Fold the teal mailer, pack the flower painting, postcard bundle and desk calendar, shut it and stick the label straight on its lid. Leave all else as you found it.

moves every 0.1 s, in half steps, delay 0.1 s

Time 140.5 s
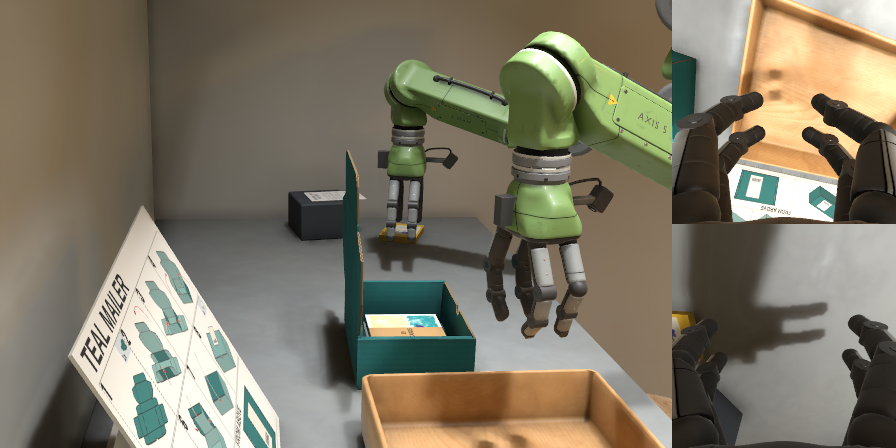C515 R530610672500600499483499401119t519432647i518567647m482568647r482432647e596556634 L551586489500600500536500407041t518531647i518474647m482474647r482526646e621549508

R507506605502508501500 Lt500497500i500502500m500502500r500498500
R507506605504508501500 Lt500490498i500509497m500508497r500492497
R507504605504506501500 Lt500502502i500490503m500489503r500511503
R506504600504506501500 Li500492502r500508502
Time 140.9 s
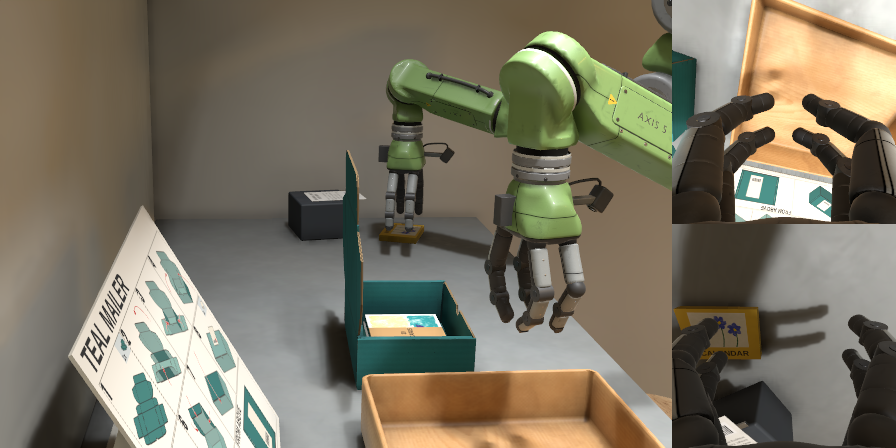C515 R531612695500600499478499402119t519432647i518567647m482568647r482432647e591552647 L551586489500600500536500407025t518523646i518483645m482483645r482517645e621549508

R505508579
R503510551502504501500
R501506523
R500500506
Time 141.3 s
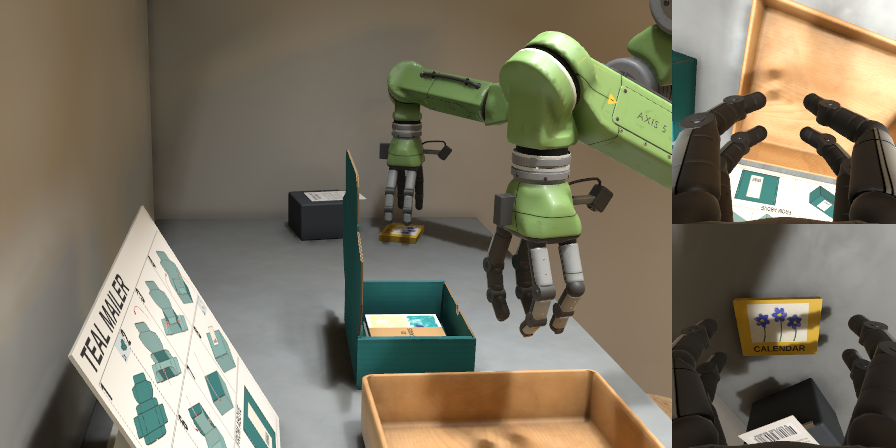C515 R533614712501600499475499403119t519432647i518567647m482568647r482432647e587547658 L551586490500600500536500407034t518525647i518475647m482475647r482525646e621549508

R501498498
hold
hold
hold
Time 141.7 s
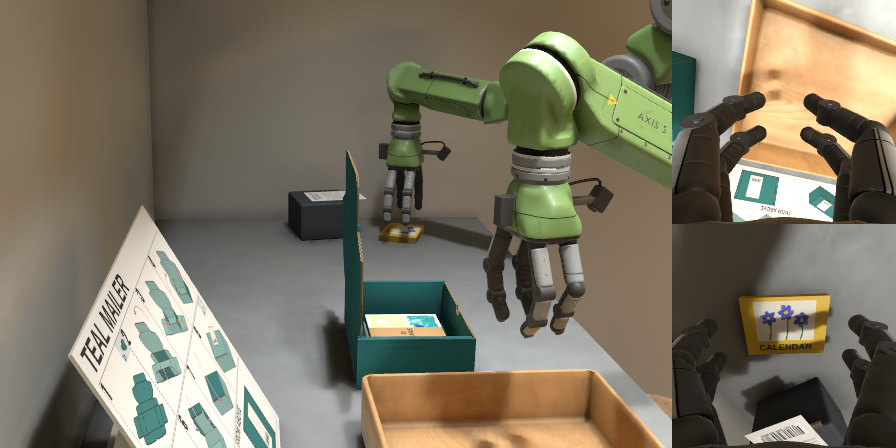C515 R532614713500600500475500403119t519432647i518567647m482568647r482432647e587546659 L551586489500600500536500407034t518525647i518475647m482475647r482525646e621549508

R501498496
hold
hold
hold
